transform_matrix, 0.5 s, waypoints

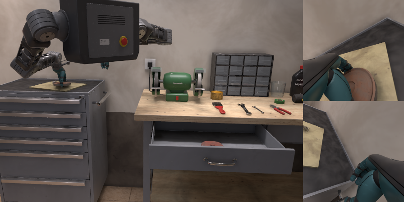R 522 -394 345, 1 0 -100, 99 -12 1, 38, tips 15 20 124, 21 73 125, 4 74 125, -12 73 122. L 615 -107 246, 0 -5 -100, -81 59 -3, 96, tips 16 17 120, 22 -105 124, 5 -105 126, -12 -101 122. Base. Camera -1025 714 600, 67 -69 -26, -72 -70 1
right matrix: 0.123 0.992 0.013 0.522 0.992 -0.123 0.002 -0.394 0.004 0.013 -1.000 0.345; gripper: 0.038; thumb: 0.015 0.020 0.124; index: 0.021 0.073 0.125; middle: 0.004 0.074 0.125; ring: -0.012 0.073 0.122
left matrix: -0.592 -0.806 -0.001 0.615 -0.805 0.591 -0.051 -0.107 0.042 -0.029 -0.999 0.246; gripper: 0.096; thumb: 0.016 0.017 0.120; index: 0.022 -0.105 0.124; middle: 0.005 -0.105 0.126; ring: -0.012 -0.101 0.122
base: 0.000 0.000 0.000

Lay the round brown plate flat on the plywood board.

right matrix: 0.123 0.992 0.014 0.523 0.992 -0.123 0.002 -0.394 0.003 0.013 -1.000 0.346; gripper: 0.039; index: 0.021 0.074 0.125
left matrix: -0.592 -0.806 -0.001 0.616 -0.805 0.591 -0.050 -0.107 0.040 -0.029 -0.999 0.234; gripper: 0.092; thumb: 0.013 0.005 0.122; index: 0.020 -0.087 0.128; middle: 0.005 -0.095 0.127; ring: -0.012 -0.095 0.123
